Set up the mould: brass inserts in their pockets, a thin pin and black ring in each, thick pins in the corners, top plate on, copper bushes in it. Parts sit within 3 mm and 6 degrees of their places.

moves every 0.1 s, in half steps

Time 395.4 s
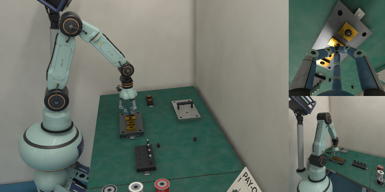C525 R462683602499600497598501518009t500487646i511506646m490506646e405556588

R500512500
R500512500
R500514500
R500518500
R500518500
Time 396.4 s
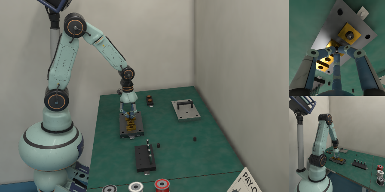C525 R462688602500600497598501518009t500487646i511506646m490506646e410558589

R500498500t500501500i499500500m501500500
Rt500498500i502501500m498501500
R500496500t500496500i504502500m497502500
R500490500t500496499m497502499
R503480499t500497500m497502500
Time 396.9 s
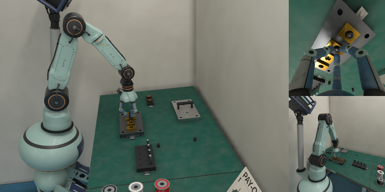C525 R462686602500600497598501518017t500483646i515508646m486508646e409557589

R512472492i502501500m497502500
R529470482
R555476466t500499500i501501500
R575488455502500501500
R586496447
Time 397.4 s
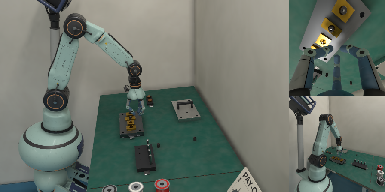C525 R475680594499600498598501518021t500481646i516509646m484510646e411558587

R590502444
R590504444
R592506444501500498500
R592506443
R592506443
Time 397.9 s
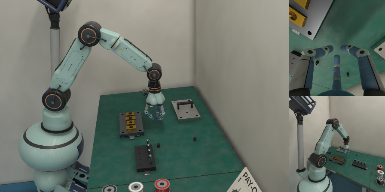C525 R497681579499600499598501518022t500481646i516509646m484510646e428567583

R590506444
R590506444501500498500
R592504443
R592504443
R592506443
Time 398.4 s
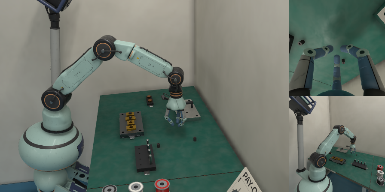C525 R524682562499600499598501518022t500481646i516509646m484510646e444583576

R589508445501500498500
R580510451
R571512458
R549516470
R529518482
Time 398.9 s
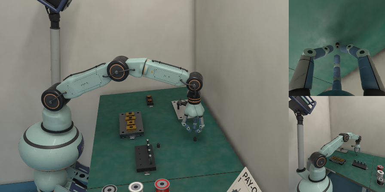C525 R541686550499600500598501518022t500481646i516509646m484510646e458607568

R514510493
R505504498501500498500
hold
hold
R499508502
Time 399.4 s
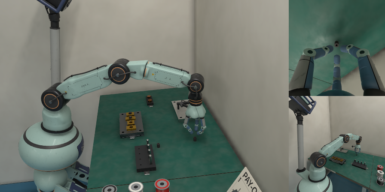C525 R543687550500600500598500518022t500481646i516509646m484510646e459610568

R497520501
R498530499
R498534499
R500530500
R500520500
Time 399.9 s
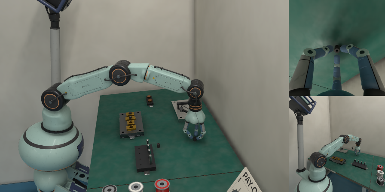C525 R542694550500600500598500518022t500481646i516509646m484510646e460612567

R500510500
hold
hold
Rt500504500i497498500m504498500
R499502502
Ri496498500m504497500
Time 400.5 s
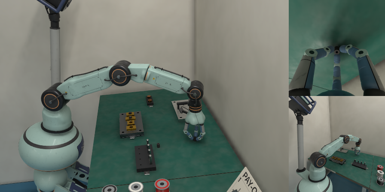C525 R542696550500600500598500518015t500484646i514508646m487508646e460612567

Rt500504500i496498500m504497500
Ri496498500m504497500
Rt500504500i496498500m502499500
Rt500501499i497498498m503498498
R500498500t500504497i493496495m507496495
R498488499t500507496i489494493m511493493
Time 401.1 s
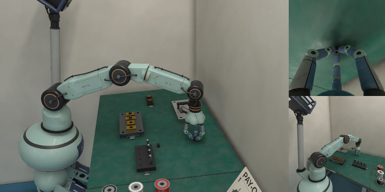C525 R542695550500600500598500518010t500486646i511506646m489506646e460612568

R494472504t500508496i490494494m510494494
R475458514i491495495
R452456524
R428462533
R412474542500500500500
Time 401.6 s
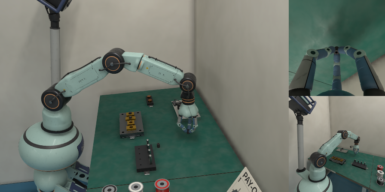C525 R532686555500600500598500518009t500487646i510506646m490506646e452595571

R404482545
R404486545
R404488545
R403490547
R401490548
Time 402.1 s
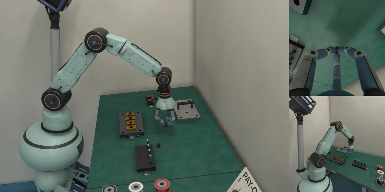C525 R509683566501600500598499518009t500487646i510506646m490506646e434572578

R401488546
R404488545i492494495m509494495
R404490545
R403490547
R406490546
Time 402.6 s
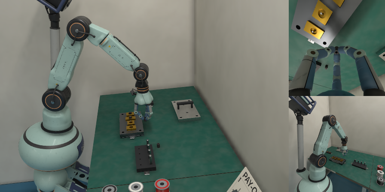C525 R480679581501600500598499518009t500487646i511506646m490506646e414559584

R414494541
R426500535
R448506526
R470512516
R486510507
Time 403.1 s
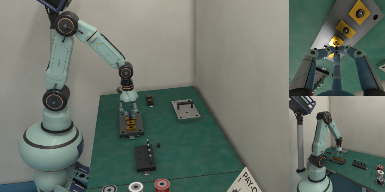C525 R463680589501600500598499518009t500487646i511506646m490506646e403555585

hold
hold
Rt500508496m508493495
hold
R502510501497500501500
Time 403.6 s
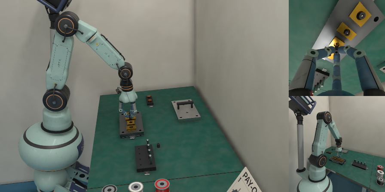C525 R463681590500600500598500518009t500487646i511506645m490506646e403555585

R501518503497500503500
R501518503
R500512500
R498512499
R500514500
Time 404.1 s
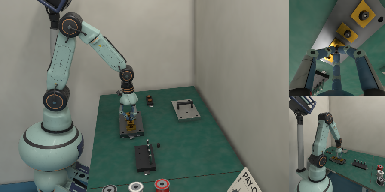C525 R463685590499600499598501518009t500487646i511506645m489506646e407556586

R500518500
R500518500
R500512500
hold
hold
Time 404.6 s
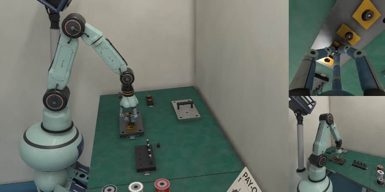C525 R463688590499600499598501518009t500487646i511506645m489506646e410557586

Ri493494496
Rt500506497i495496497m506495497
Rt500502499i498499499m502498499
R500498500t500499500i501501500m499501500
Rt500497500i503502500m497502500
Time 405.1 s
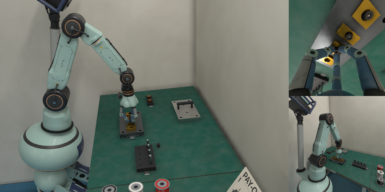C525 R463688590499600499598501518012t500485646i512506646m488506646e409557586

R500498500t500496500i503502500
R500490500m498501500
R501480498500502500500i502501500m497502500
R509472489500510500500i502501500
R519470473500518500500
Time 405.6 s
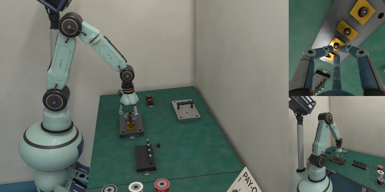C525 R464683588499600499599501513020t500482646i515508646m485509646e407556585

R535478452500524500500t500499501i502501501
R549488432500526500500m499501501
R558498420500528500500
R562504417498528499500
R562508417498528499500
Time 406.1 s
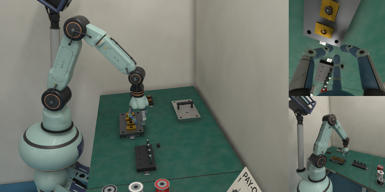C525 R476681571499600500600501491022t500481647i517509647m483510647e414559581

R562508415499530497500
R562508415499530497500
R559510418498528499500
R553512427498528499500
R547514437499526497500
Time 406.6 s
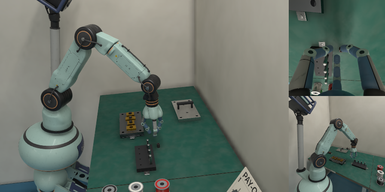C525 R492684548499600500593501464022t500481647i517509647m483510647e428568572

R533516457499524497500
R519516475499522497500
R508510490498512499500
R502504496
hold
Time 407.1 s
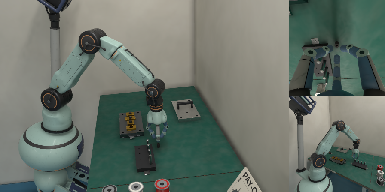C525 R497687542500600500587500451022t500481647i517509647m483510647e432573568

hold
R500510500
R500520500
R500530500
R500534500
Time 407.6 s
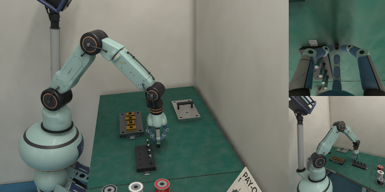C525 R497692541500600499587500451022t500481647i517509647m483510647e434574568

R500530500
R500520500
R500510500
hold
hold
R500502500t500506500i495498500m505497500
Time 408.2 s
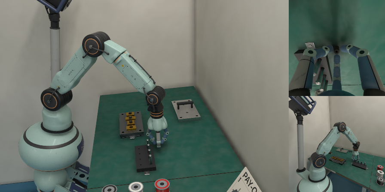C525 R497695541500600499587500451022t500481647i517509647m483510647e436576567

hold
R499502502t500506500i495498500m505497500
Rt500506500i495497500m505497500
R500500500t500502500i495497500m505497500
Rt500503498i496497498m505497497
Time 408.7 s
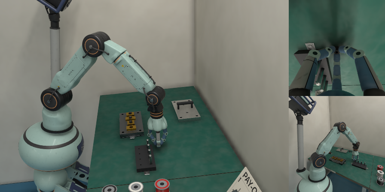C525 R497695542500600499587500451011t500487648i512507648m489507648e436576567

Rt500507496i493495495m508495494
R500500500t500511494i489494492m512493492
R499488502t500510495
R496474505m511494494
R484460517
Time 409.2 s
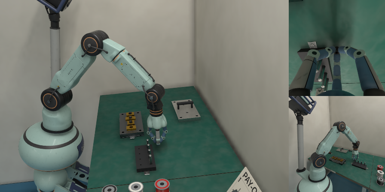C525 R496692542500600499587500451009t500488647i511506646m489507647e434575568

R470454531
R453456548
R438466561
R433474570502502501500
R430480571
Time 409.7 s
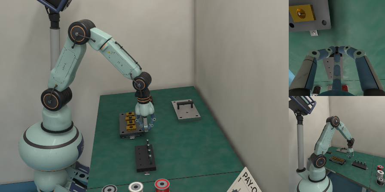C525 R482682558501600500587499450009t500488647i511506646m489507647e420563576

R430482571
R432484572
R440488564i490495495m510493494
R448494552
R463504537
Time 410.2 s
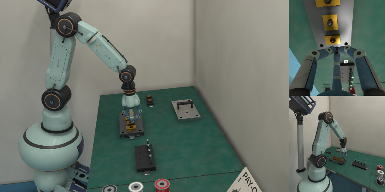C525 R465679575501600500587499450009t500488647i511507646m489506647e405555583

R478510523
R489508511
hold
hold
hold
R500510500497500501500
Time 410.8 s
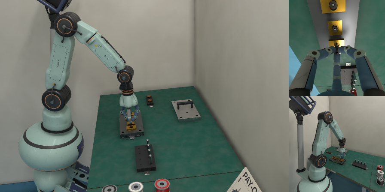C525 R463681577500600500587500450009t500488647i511507646m489506647e404555583

R499518502497500503500
R501518503
R500512500
R498512499
R500514500
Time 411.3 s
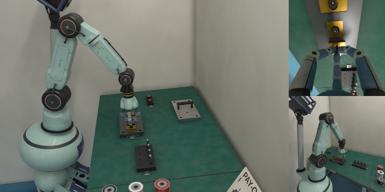C525 R463684577499600499587500450009t500488647i511507646m489506647e407556583

R500518500498500499500
R500518500
R500512500
hold
hold
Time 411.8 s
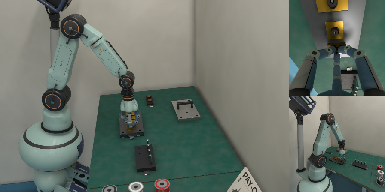C525 R463688577499600498587500450009t500488647i511507646m489506647e410557583

hold
Rt500505498i495497498m505496497
R500498500t500500501i499500500m501500500
Rt500498500i502501500m498501500
R500496500t500496500i503502500m497502500
R500490500t500496499i504502499m496502499
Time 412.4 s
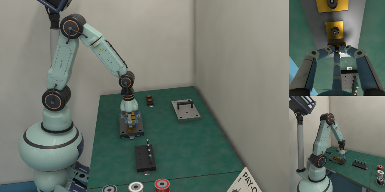C525 R463688577499600498587500450013t500485647i513508647m487508647e410557583

R501480498t500496500
R505470489500508500500i502501500m498501500
R512464477500518500500t500499500
R526464452500524500500
R537468431500526500500
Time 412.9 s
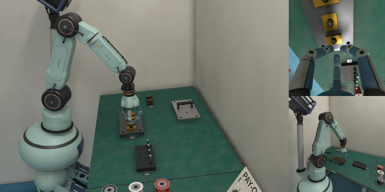C525 R466680571499600498580499441020t500482647i516509646m484509647e406556582

R544476414501528498500
R546482408501530498500
R548484407500530500500
R548486407500528500500
R543492416498528499500
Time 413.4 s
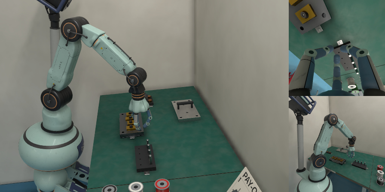C525 R478674547499600500561500421020t500482647i516509646m484509647e414560575

R538496429498528499500
R527504450498524499500
R517510468499522497500
R508508486499514497500
hold
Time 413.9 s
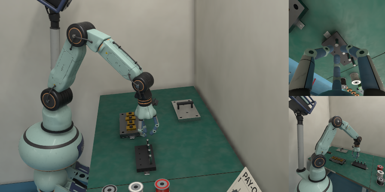C525 R485675534500600500543500410020t500482647i516509646m484509647e421564569

R499500502500500500500
hold
R500502500
R500512500
R500524500
R500536500
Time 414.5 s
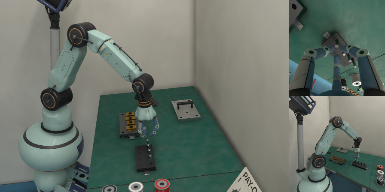C525 R484677535500600500543500410020t500482647i516509646m484509647e422565568

R500542500
R500536500
R500524500
R500512500
hold
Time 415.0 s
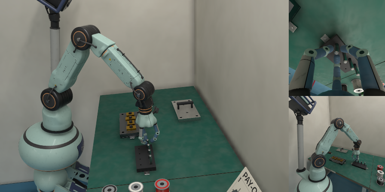C525 R485685535500600500543500410020t500482647i516509646m484509647e425568567

hold
hold
Rt500506500i496498500m504497500
R500502500
Rt500506500i496498500m505497500
R500502500t500506500i496497500m505498500
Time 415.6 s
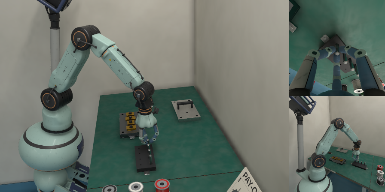C525 R485686535500600500543500410011t500488647i512507647m488507647e425568567

Rt500506500i496497500m505498500
Rt500504498i496498498m505497498
Rt500510494i487492492m513492491
R500500500t500517489i479487485m522487484
R500490500t500519488i477486483m523486482
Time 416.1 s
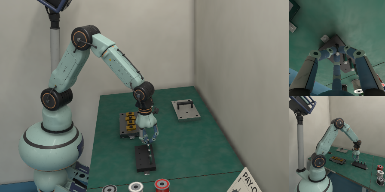C525 R484686535500600500543500410006t500491646i511506646m491505646e425568567

R500478500t500518489i477487483
R499472502
R499468508
R497468529m522488484
R491470555
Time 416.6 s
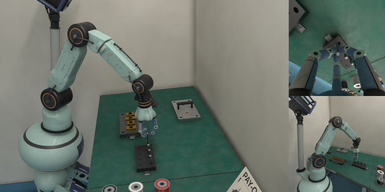C525 R484678539501600500543500410005t500491646i511506646m491505646e421564569

R487480579
R485490595
R482496603
R482500603
R483500601
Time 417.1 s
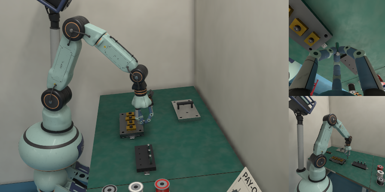C525 R480676566501600499543499410005t500491646i511506646m491505646e414559579

R484500604
R484500604501500503500
R482502603
R482502603
R484500604
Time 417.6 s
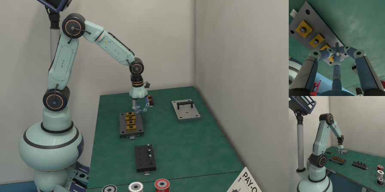C525 R476676594500600499543499410005t500491646i511506646m491505646e410557586

R484502604
R485504602
R487506592
R488508577
R491512555
